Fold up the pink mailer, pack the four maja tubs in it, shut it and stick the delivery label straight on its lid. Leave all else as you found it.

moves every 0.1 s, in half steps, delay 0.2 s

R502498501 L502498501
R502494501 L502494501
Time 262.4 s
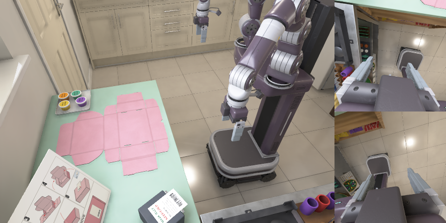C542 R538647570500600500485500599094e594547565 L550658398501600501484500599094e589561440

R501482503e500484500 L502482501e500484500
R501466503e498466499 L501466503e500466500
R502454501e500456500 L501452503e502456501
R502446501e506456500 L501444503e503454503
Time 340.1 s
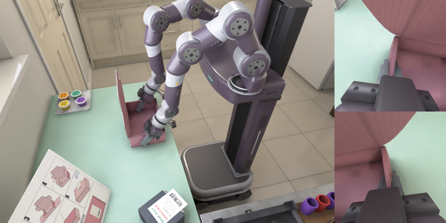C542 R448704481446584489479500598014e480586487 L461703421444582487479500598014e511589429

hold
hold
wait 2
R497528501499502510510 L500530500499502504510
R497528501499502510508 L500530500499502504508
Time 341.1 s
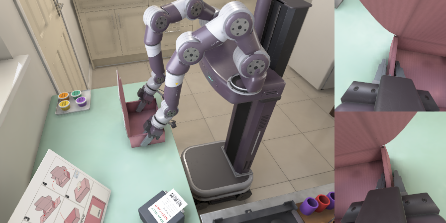C542 R448704481446584489479500598022e480586487 L461704421445583489480500598024e510589429

R497488501495500509508 L498496499501500504507
R499474502488496498500 L502478501507502498500
R503460503486494487500 L508456501510504489500
R513444506493496477500 L517436500508502477500
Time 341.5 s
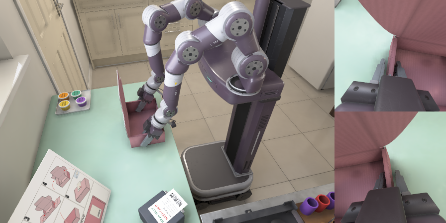C542 R447701481449585484478505597030e480583490 L461701421448585493481496598030e512586428

R520432511503498473500 L522430497503500472500
R525430515510500472500 L527432496502500469500
R528432518514500471500 L532440498503500472500
R527446520513498475500 L533454496502500475500
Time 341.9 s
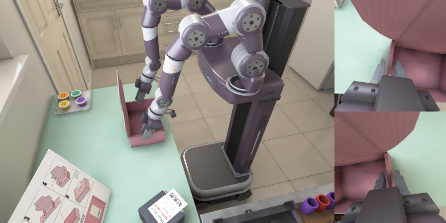C542 R452687483467593485478507597030e483566496 L466686421466594496481497598030e515570427

R526460522509498480500 L533464496501500479500
R528468524508498482500 L531468496500500481500
R527470526510498484505 L534472495502502482500
R529476527509496486500 L540478495501502484500
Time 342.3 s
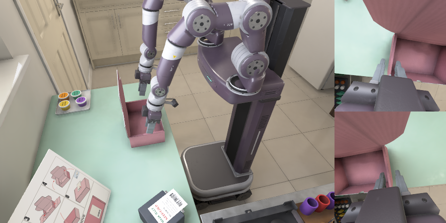C542 R457678487481598492477504597030e488555500 L472678420480598497481499598030e518561426

R533480528507494486500e519484519 L542482495501502484500e468458489
R534482531507494486500 L542482493501500484500
R536482536507496486512 L549486493501500484500
R552482552508498484500 L567484489501500484500
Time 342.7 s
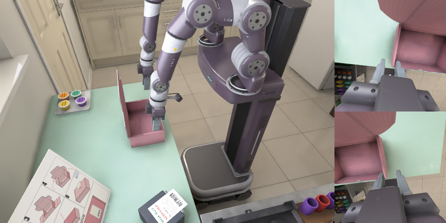C542 R464673493491600496474501597046e492550503 L481674419491600499482500598030e516554425

R568482566507500486511 L587484486501496484500
R573488571503506491500 L592490483501492490500
R569498570502512494508 L591496482499490496500
R567504570501518498500 L586502483499486497500
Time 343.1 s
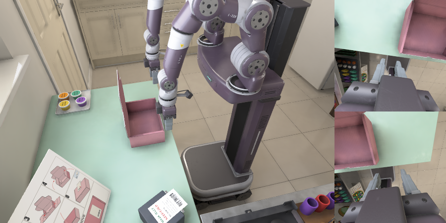C542 R476670505499600499475500597058e496545510 L496671416499600500479500598030e522549422

R559506563501520498506 L577506484501484498500
R536504538e511500525 L549506492501490498500
R514502513502504501500 Le450488481
Le443488482
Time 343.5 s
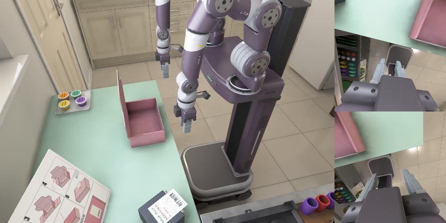C542 R487671517500600500486500599072e498544518 L512672414500600500470500596030e529547419

Le439486481
Le439486481
Le439486481
R502498501500500500500 Le439486481
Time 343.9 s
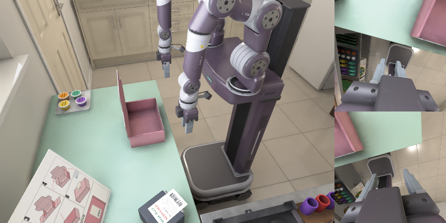C542 R487671517500600500487500599072e499544518 L511672413500600500470500596030e529547420

Le441486482
Le441486482
Le441486482
Le441486482
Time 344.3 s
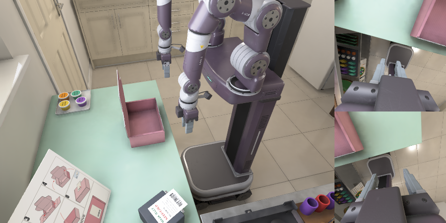C542 R487671517500600500487500599072e499544518 L511672413500600500470500596030e529547420

Le441486482
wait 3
B499499504
B499497512
B498495520
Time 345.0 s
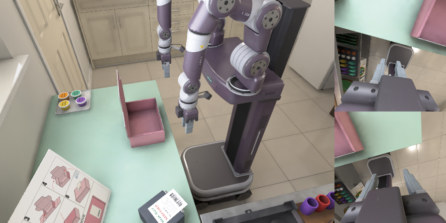C542 R487671517500600500486500599072e499544518 L512672413500600500470500595030e529547420

B496493527
B495490534
B495488541
B495487548
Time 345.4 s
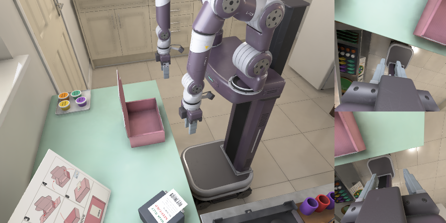C542 R485671514500600500480500598072e497544515 L517672412501600500464500593030e535547420

B494485555
B493484560
B492482565
B492481570
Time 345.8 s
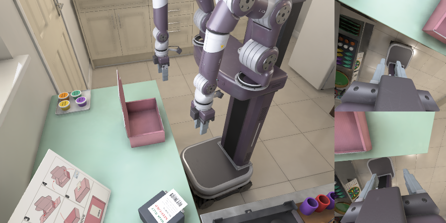C542 R482671507500600500465500594072e493544510 L528672412500600500450500587030e546547422

B492480574
B491479578
B491478580
B491477582
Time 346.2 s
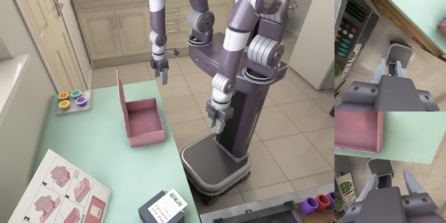C542 R480671497500600500446500584072e490544502 L546672414500600500433500574030e561547428

B491477582
B490477583
B490477583
B491477582
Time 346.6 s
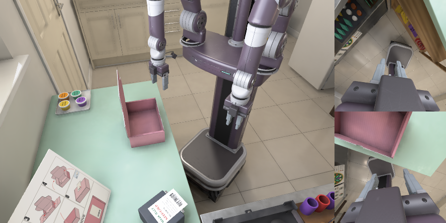C542 R480671485500600500427500568072e488544492 L564672420500600500417500555030e575547438

B491478581
B491479578
B492479575
B492480571
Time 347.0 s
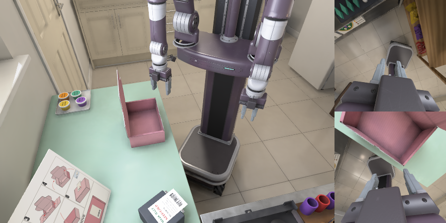C542 R483671474500600500412500548072e489544482 L580672432500600500406500533030e587547451

B492482566
B493483562
B494485556
B494487549
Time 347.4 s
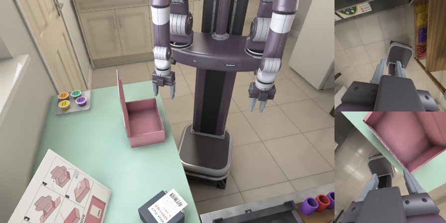C542 R488671464500600500404500527072e491544475 L592672445500600500401500510030e594547464

B494488543
B495490536
B497492529
B498494521
